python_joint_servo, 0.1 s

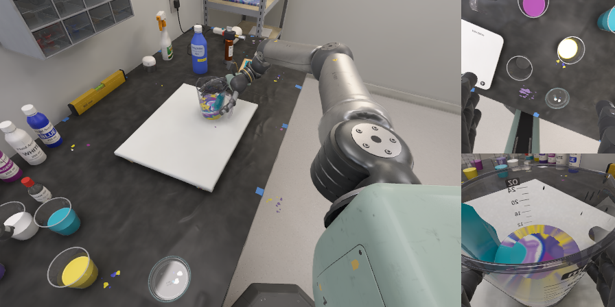R joints 92 105 -115 53 -45 79 116, 323 -732 97, 75 52 -41, 57 -82 1, 110, tips 0 -65 145, 23 63 147, 0 63 147, -23 63 147. L joints 138 -13 -128 61 -74 64 -114, 558 -56 324, 0 0 -100, 0 -100 0, 126, tips 0 76 145, 23 -74 147, 0 -74 147, -23 -74 147. Torso joints 647. Camera 274 -22 627, -3 -65 -76, -100 -2 5
right.servo_j([1.599, 1.834, -2.014, 0.920, -0.787, 1.372, 2.031])
right.gripper.move(0.110)
right.move_thumb(0.000, -0.065, 0.145)
right.move_index(0.023, 0.063, 0.147)
right.move_middle(0.000, 0.063, 0.147)
right.move_ring(-0.023, 0.063, 0.147)
left.servo_j([2.416, -0.232, -2.239, 1.060, -1.287, 1.125, -1.983])
left.gripper.move(0.126)
left.move_thumb(0.000, 0.076, 0.145)
left.move_index(0.023, -0.074, 0.147)
left.move_middle(0.000, -0.074, 0.147)
left.move_ring(-0.023, -0.074, 0.147)
torso.move(0.647)

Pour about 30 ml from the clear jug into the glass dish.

right.servo_j([1.617, 1.840, -2.014, 0.939, -0.794, 1.349, 2.034])
right.gripper.move(0.103)
right.move_thumb(0.000, -0.062, 0.145)
right.move_index(0.023, 0.058, 0.147)
right.move_middle(0.000, 0.058, 0.147)
right.move_ring(-0.023, 0.058, 0.147)
